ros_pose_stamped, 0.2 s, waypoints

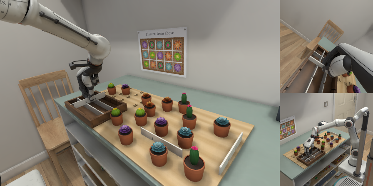R 495 334 72, 0 6 -100, 0 100 6, 0, tips 21 57 177, 33 77 178, 9 78 178, -14 60 79, -31 59 72. Base. Camera 201 -396 375, 61 70 -39, 72 -68 -10
pose: {position: {x: 0.4953, y: 0.3340, z: 0.0722}, orientation: {x: 0.001, y: -1.000, z: -0.029, w: 0.001}}
gripper: {position: 0.0000}
thumb: {thumb_x: 0.0206, thumb_y: 0.0571, thumb_z: 0.1765}
index: {index_x: 0.0331, index_y: 0.0774, index_z: 0.1775}
middle: {middle_x: 0.0087, middle_y: 0.0775, middle_z: 0.1776}
ring: {ring_x: -0.0145, ring_y: 0.0605, ring_z: 0.0793}
little: {little_x: -0.0312, little_y: 0.0594, little_z: 0.0718}
base: {forward: 0.0000, left: 0.0000, turn_left: 0.000}

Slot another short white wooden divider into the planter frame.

pose: {position: {x: 0.4960, y: 0.3348, z: 0.0676}, orientation: {x: 0.001, y: -1.000, z: -0.029, w: 0.001}}
thumb: {thumb_x: 0.0218, thumb_y: 0.0703, thumb_z: 0.1723}
index: {index_x: 0.0320, index_y: 0.0709, index_z: 0.1758}
middle: {middle_x: 0.0082, middle_y: 0.0715, middle_z: 0.1748}
ring: {ring_x: -0.0148, ring_y: 0.0609, ring_z: 0.0790}
little: {little_x: -0.0306, little_y: 0.0593, little_z: 0.0718}
base: {forward: 0.0001, left: -0.0004, turn_left: 0.000}
